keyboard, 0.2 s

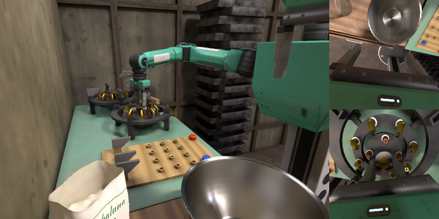R -124 279 937, 0 100 0, -71 0 70, 39. L 227 42 282, 0 100 0, -40 0 92, 110. Base. Camera 420, 0 32 95, 100 0 0

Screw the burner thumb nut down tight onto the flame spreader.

R> q24
